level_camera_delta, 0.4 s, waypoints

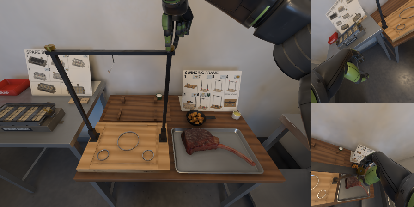R 50 138 453, 0 100 0, 37 0 93, 23, tips 14 26 124, 24 65 125, 5 64 125, -10 42 56, -22 42 51. L -576 411 74, 1 100 -2, 9 -2 -100, 42, tips 15 -18 124, 24 -75 125, 7 -76 125, -10 -40 66, -22 -39 60. Base. Head 0 41. Camera 1435, 0 65 76, 100 0 0

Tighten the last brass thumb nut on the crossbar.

R500499500500500500520t501491500i500512500m500511500r501497505l500498504 L500500500500500500501t500500500i500500500m500499500r500500500l501500499 B500500500
